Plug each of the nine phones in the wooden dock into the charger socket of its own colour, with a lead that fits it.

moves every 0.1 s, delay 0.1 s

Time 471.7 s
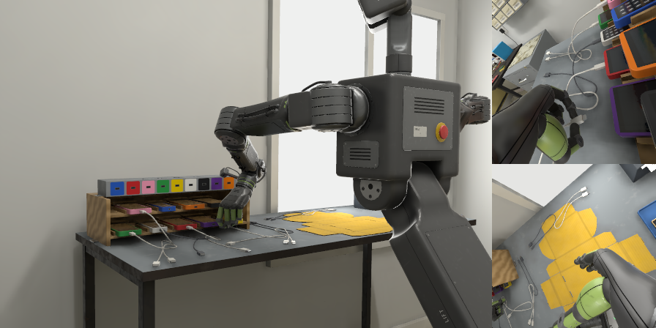C503 R620510698428542444495577564096t515488623i521606624m504606625r487607622l472604602e694475641 L492571619494600502552501585000t518465605i521444608m507455563r490458556l478459551e496491574

L502492485498514507500t503485493
L497496494498512506500
L491500504498509505500
L488504512
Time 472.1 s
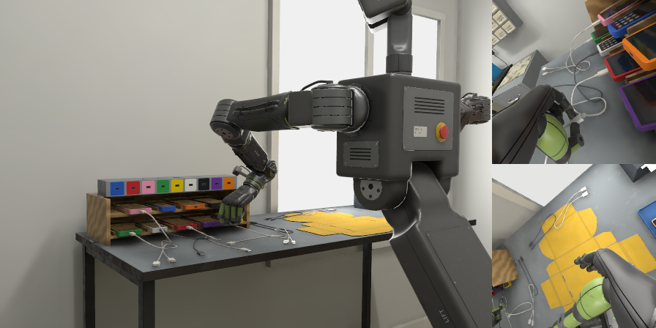C503 R620510698428542444494577564096t515488623i521606624m504606625r487607622l472604602e694475641 L492569615485599501567510573000t519464605i519444608m507455563r490457556l478458551e494487572

L487506516
L489505515500501500500
L491504511
L495502505
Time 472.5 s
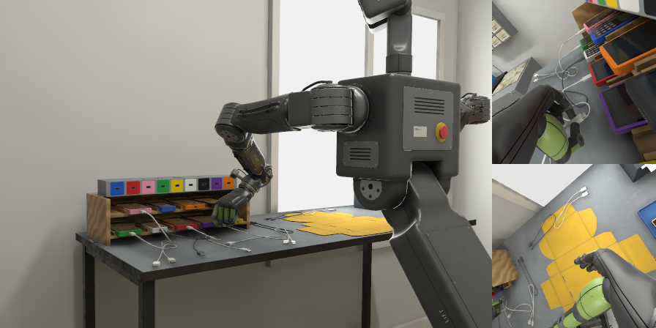C503 R620510698428542444495577564096t515488623i521606624m504606625r487607622l472604602e694475641 L487571621483598500570512570000t519464605i519444608m507455563r490457556l478458551e497490576

L499500501
hold
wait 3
L499499499
L497499502498504500500
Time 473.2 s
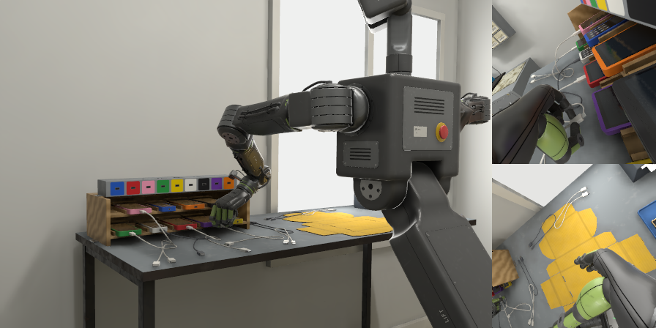C503 R620510698428542444494577564096t515488623i521606624m504606625r487607622l472604602e694475641 L486572623482598501570512570000t519464605i519444608m507455563r490457556l478458551e498491577

L494500505497508501500
L494501505497509501500
L495500504497508501500t501486494i503517488
hold
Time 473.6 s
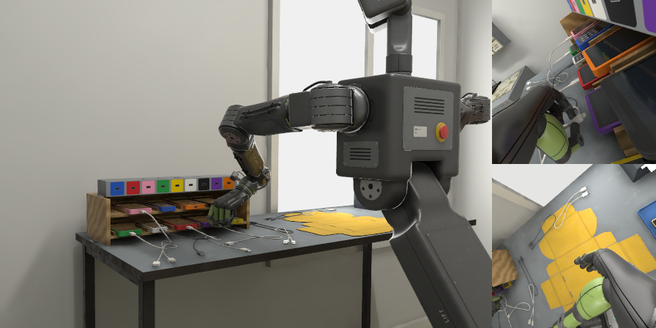C503 R620510698428542444495577564096t515488623i521606624m504606625r487607622l472604602e694475641 L483572625481598498577516561000t519464605i519444608m507455563r490457556l478458551e500491578

hold
hold
L497499501500504500500
L496499502499507499500
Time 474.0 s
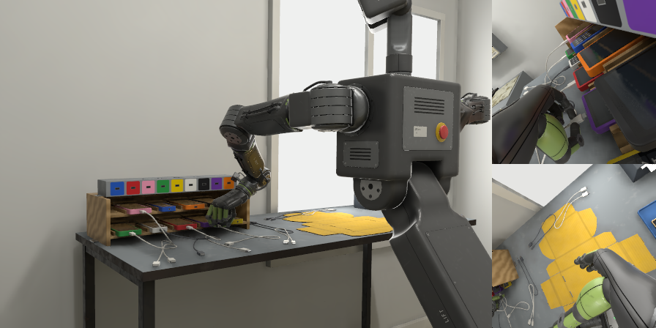C503 R620510698428542444495577564096t515488623i521606624m504606625r487607622l472604602e694475641 L483572626481598498579517559000t518465605i519444608m507455563r490457556l478458551e500491578

L496499501e498503497
Le499508499
L499499501
L500499501
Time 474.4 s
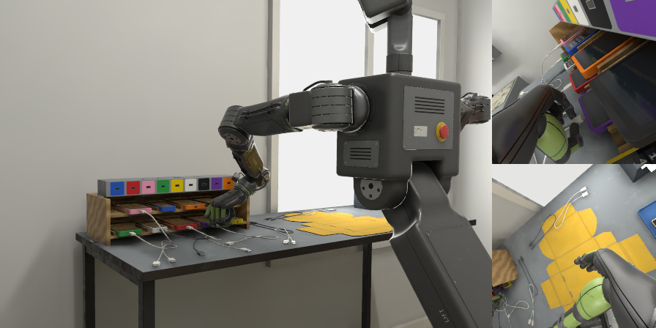C503 R620510698428542444494576564096t515488623i521606624m504606625r487607622l472604602e694475641 L482572627482598498582516554000t518465605i519444608m507455563r490457556l478458551e499492577

L500499501500499500500
L499499501500498500500
hold
L498499501501499500500
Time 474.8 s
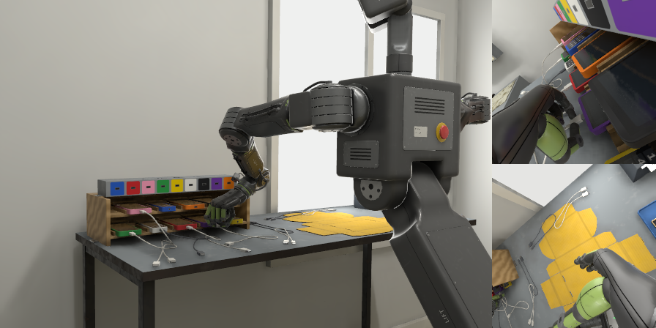C503 R620510698428542444494577564096t515488623i521606624m504606625r487607622l472604602e694475641 L482572627482598497582517555000t517465605i519444608m507455563r490457556l478458551e500492578

hold
L499498501
hold
hold
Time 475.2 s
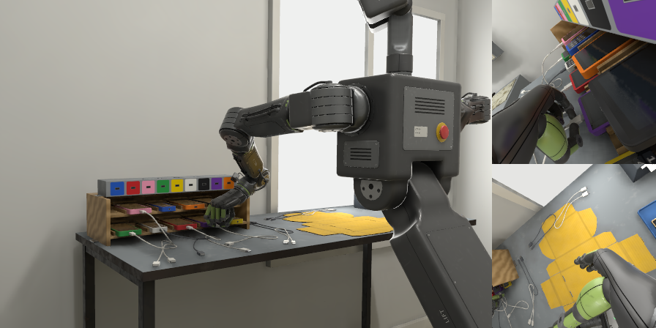C503 R620510698428542444494577564096t515488623i521606624m504606625r487607622l472604602e694475641 L482572627482598498581517556000t517464605i519444608m507455563r490457556l478458551e500492578

L499499501
hold
hold
L500499498500502500500
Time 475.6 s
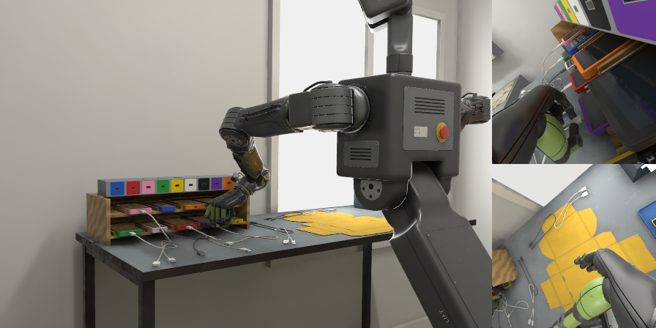C503 R620510698428542444494577564096t515488623i521606624m504606625r487607622l472604602e694475641 L482572627482598498581517556000t517464605i519444608m507455563r490457556l478458551e500492578

L502499495500503500500
L502499495500502500500
hold
Lt503486494i503517487
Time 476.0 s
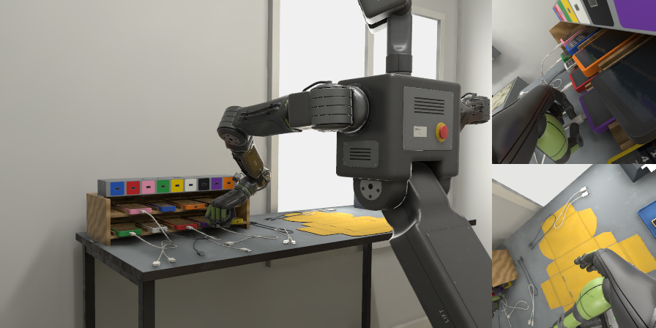C503 R620510698428542444495577564096t515488623i521606624m504606625r487607622l472604602e694475641 L482572626481598498583517553000t518465606i519444608m507455563r490457556l478458551e498491577

L500499498
hold
hold
hold
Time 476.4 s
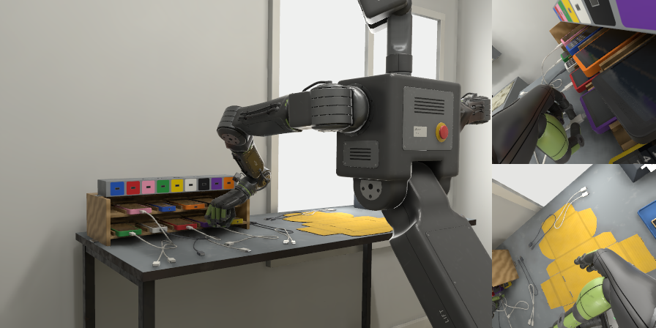C503 R620510698428542444495577564096t515488623i521606624m504606625r487607622l472604602e694475641 L482572626481598498583517553000t519465606i519444608m507455563r490457556l478458551e498491576

hold
hold
hold
L500498499502501498500
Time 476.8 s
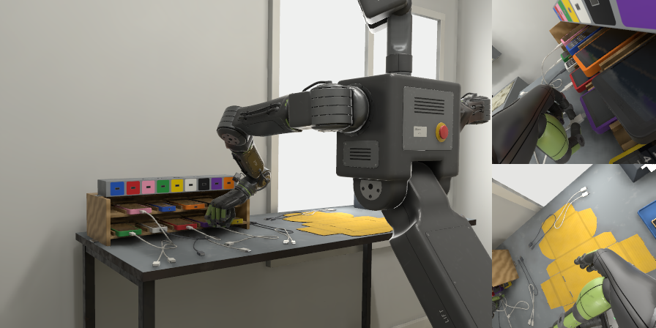C503 R620510698428542444495577564096t515488623i521606624m504606625r487607622l472604602e694475641 L482572626481598498583517553000t519465606i519444608m507455563r490457556l478458551e498491576

L500497500503501497500
hold
L499499500
L499500501500499500500
